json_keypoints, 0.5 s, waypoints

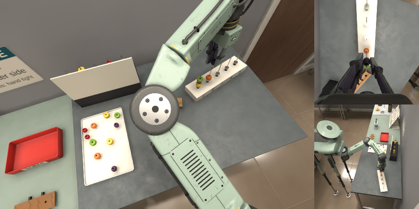R 727 -182 1030, 0 0 -100, -97 -24 0, 18. Base. Camera 382 125 1486, 48 -8 -88, -34 -94 -10
{"arm": {"points": [727.2, -182.5, 1149.9, 745.5, -177.8, 1029.8, 708.4, -186.8, 1029.9]}, "base": [0.0, 0.0, 0.000]}

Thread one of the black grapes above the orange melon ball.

{"arm": {"points": [727.2, -182.6, 1095.9, 744.5, -178.0, 975.8, 709.4, -186.6, 975.9]}, "base": [0.3, -0.5, 0.000]}
